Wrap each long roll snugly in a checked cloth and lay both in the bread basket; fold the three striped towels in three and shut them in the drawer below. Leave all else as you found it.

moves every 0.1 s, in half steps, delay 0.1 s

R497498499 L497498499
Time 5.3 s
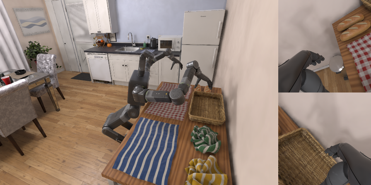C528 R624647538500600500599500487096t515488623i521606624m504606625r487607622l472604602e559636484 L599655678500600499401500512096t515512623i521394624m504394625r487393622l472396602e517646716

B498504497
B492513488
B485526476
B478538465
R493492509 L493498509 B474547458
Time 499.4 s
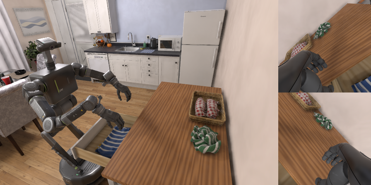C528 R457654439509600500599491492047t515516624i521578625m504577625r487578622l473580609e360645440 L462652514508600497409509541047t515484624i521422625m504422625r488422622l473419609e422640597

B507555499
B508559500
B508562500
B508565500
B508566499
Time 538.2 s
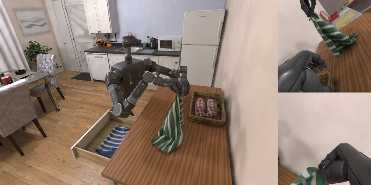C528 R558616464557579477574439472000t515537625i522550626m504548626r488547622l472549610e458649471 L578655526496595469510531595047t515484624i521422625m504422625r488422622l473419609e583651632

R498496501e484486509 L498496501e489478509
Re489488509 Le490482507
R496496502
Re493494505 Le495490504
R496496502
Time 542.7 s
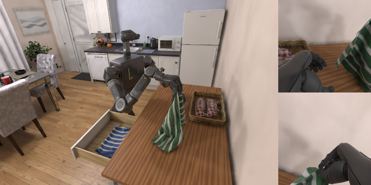C528 R558611464550579465565439455000t515537625i522550626m504548626r488547622l472549610e464644475 L566665510466564431415509551052t515487624i521420625m504420625r488419622l472418609e564669629

Le558438519
Le554438514
Le548438510
L499498503
Le514478503
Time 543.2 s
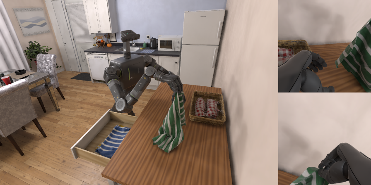C528 R558611464550579465565439455000t515537625i522550626m504548626r488547622l472549610e464644475 L566665511466564431415509551052t515487624i521420625m504420625r488419622l472418609e576655632

hold
hold
hold
L496502491495488504500
L495506483489476509500
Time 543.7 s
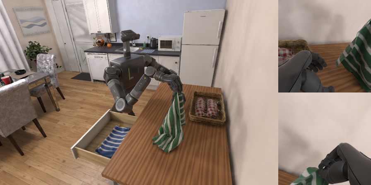C528 R558611464550579465565439455000t515537625i522550626m504548626r488547622l472549610e464644475 L566666511466564431414509551052t515486624i521420625m504420625r488419622l472418609e575656632

L491510478484470513500
L492510477481468512500
L492510477483466512500
L492510477485468511500
L496504486490480507500
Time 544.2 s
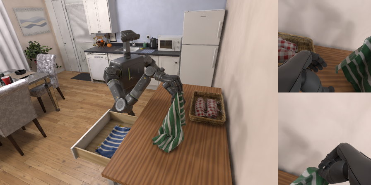C528 R558611464550579465565439455000t515537625i522550626m504548626r488547622l472549610e464644475 L565668504480551416404505526052t515486624i521420625m504420625r488419622l472418609e562671624

L498502494
L501498502498498501500
R499498503 L499498503
hold
hold
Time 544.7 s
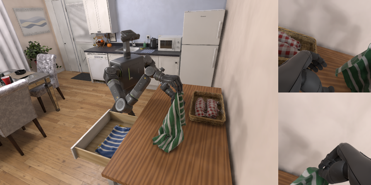C528 R558611464550579465565439455000t515537625i522550626m504548626r488547622l472549610e464644475 L565668503484547413402503520052t515487624i521420625m504420625r488419622l472418609e559673623

L501498493t500498500i500501500r500503500l500503500
L506500484500498500500t500493499i500503500m500501500e506496482
L511502474t500497500i500502500m500502500r500502500l500501500
L514504468500496500500t500496500i500502500r500501500l500500499
L512504467500496500500t501491499i500505500m500503500
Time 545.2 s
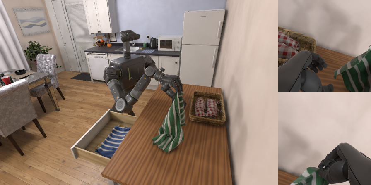C528 R558611464550579465565439455000t515537625i522550626m504548626r488547622l472549610e464644475 L567669498485547413402503518046t515482624i521422625m504421625r488422622l472420609e560673619

L509504466499496498500t500502500i500501500m500501500
L506506467499496498500t500504500
L502508469500496500500l500500501
L500510470
L500510470500498500500
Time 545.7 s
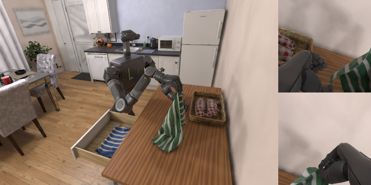C528 R558611464550579465565439455000t515537625i522550626m504548626r488547622l472549610e464644475 L569672490488547413401503515046t515483624i521423625m504423625r488422622l472420609e557674610

L497512468
L496514471e493496473
L495516472
L496514476
L493512479
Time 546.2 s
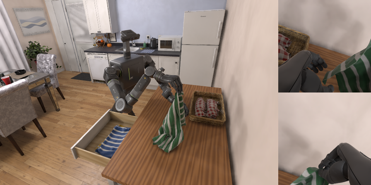C528 R558611464550579465565439455000t515537625i522550626m504548626r488547622l472549610e464644475 L569676482489547413401503515046t515484624i521423625m504423625r488422622l472420610e554674604

L494508485
hold
hold
hold
L497498503t500497500i500503500m500502500r500503500l500501500
L494500502t500495500i500505500m500505500r500505500l500503500
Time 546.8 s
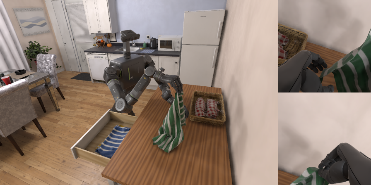C528 R558611464550579465565439455000t515537625i522550626m504548626r488547622l472549610e464644475 L568677480489547413401503515045t515483624i521423625m504423625r488422622l472420610e553674602

L494500502i500505500r500505500
Lt500496500i500505500m500505500r500505500l500504500
Lt500496500i500505500m500504500r500505500l500504500
Li500505500m500504500r500505500l500504500
Lt500497500i500505500m500504500r500505500l500504500
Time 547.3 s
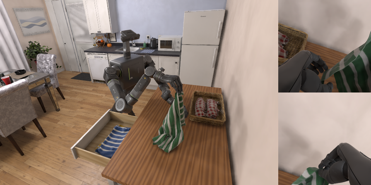C528 R558611464550579465565439455000t515537625i522550626m504548626r488547622l472549610e464644475 L567677480489547413401503515031t515477624i521432625m504430625r488431622l472426610e553674602

Lt500496500i500505500m500504500r500505500l500505500
Li500505500m500504500r500505500l500505500
Lt500496500i500505500m500504500r500505500l500505500
Lt500496500i500505500m500505500r500505500l500506500
Lt500496500i500505500m500505500r500505500l500506500
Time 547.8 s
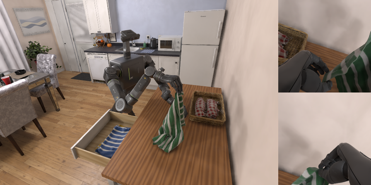C528 R558611464550579465565439455000t515537625i522550626m504548626r488547622l472549610e464644475 L567677480489547413401503515019t515472624i521439626m504437625r488438622l472434610e553674602

Lt500496500i500505500m500505500r500505500l501506500
Lt499496500i500506500m500505500r500505500l501506500
Lt499496500i500506500m500505500r500505500l500506500
Lt500495500i500506500m500505500r500506500l500506500
Lt500495500i500506499m500505500r500506500l500506500
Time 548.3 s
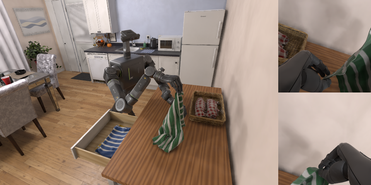C528 R558611464550579465565439455000t515537625i522550626m504548626r488547622l472549610e464644475 L567677480489547413401503515005t515466624i521447626m504445625r488446622l472443610e553674602

Lt500495500i500506498m500505500r500506500l500506500
Lt500495500m500505500r500505500l500506499
Lt500494500m500505500
Lt500493500m500505500
Lt501493499i500502499m500501499
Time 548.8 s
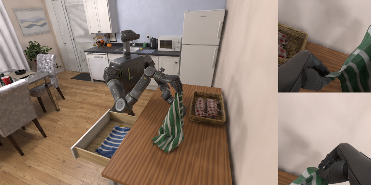C528 R558611464550579465565439455000t515537625i522550626m504548626r488547622l472549610e464644475 L567677480489547413401503515000t514463626i521450625m504451626r488453622l472451609e553674602

Lt501489496i499505498m500503498
Lt502482493i499509497m500505497
Lt502478491i498511496m501507497
hold
hold
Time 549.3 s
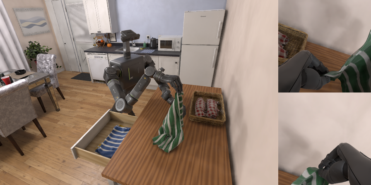C528 R558611464550579465565439455000t515537625i522550626m504548626r488547622l472549610e464644475 L567677480489547413401503515000t514460625i521450626m504451626r488453622l472451609e553674602

hold
hold
hold
hold
hold
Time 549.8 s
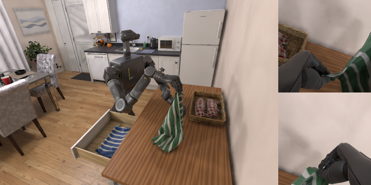C528 R558611464550579465565439455000t515537625i522550626m504548626r488547622l472549610e464644475 L567677480489547413401503515000t514460625i520449626m504451626r488453622l472451609e553674602

hold
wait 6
R499494503493506503500 L500494504494500501500
R499490503485510506500 L501490508487502501500
R498486505478514509500 L501486513481504502500
R498486505475516513500 L503482516477504501500
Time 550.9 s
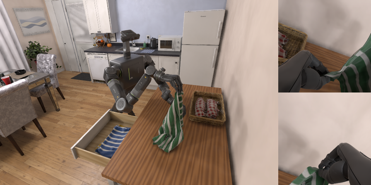C528 R557610463545577456564437456000t515537625i522550626m504548626r488547622l472549610e466642475 L567676481487541410401504516000t514460625i520449626m504451626r488453622l472451609e552676605

R498484505473518514500 L504478516472502501500
R498484505471520514500 L504476516472502501500
R496482506471520514500 L503472516473504503500
R493482505471520514500 L503468518473504503500e485514522
R493482505471518513500 L503468518472504501500e482514519
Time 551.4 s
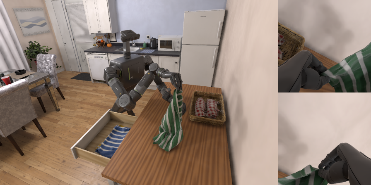C528 R556606463527568432565435461000t515537625i522550626m504548626r488547622l472549610e471636475 L568669484484519403402506517000t514460625i520449626m504451626r488453622l472451609e548680611

R493480505471518513500 L503466518472504501500
R492480508471518514500 L503462518472504501500
R492480506471520514500 L504460520473502503500i500511496
R492482506471520514500e515470500 L504460520473502503500
R490482507473518514500 L504458520473504503500
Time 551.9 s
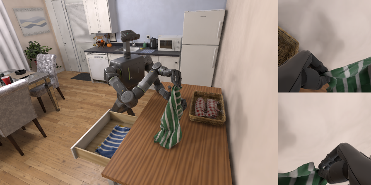C528 R554601463507551414567434466000t515537625i522550626m504548626r488547622l472549610e475629476 L570659489481496402402509518000t514460625i522450626m505451626r488453622l472451609e540684614

R490480507473518514500 L504458520472504501500
R490480507473518514500 L505456522474504500500
R498502501504498498500 L498498501500500500500
hold
hold
